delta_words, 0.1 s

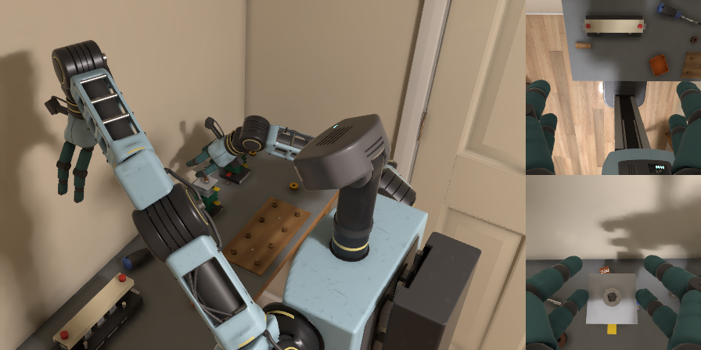R -123 1125 1397, -61 71 36, 51 0 86, 55, tips 19 -36 131, 19 36 131, -19 30 130, -19 -33 131. L -274 788 942, 0 100 0, 51 0 86, 112, tips 19 66 131, 19 -66 131, -19 -66 131, -19 66 131. Base. Camera 1302, 2 64 77, 100 -3 0

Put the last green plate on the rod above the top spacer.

R down 2 away 1 close 1t500500500i500500500m500497500r500503501 L right 0 tipaway 0 B500500500
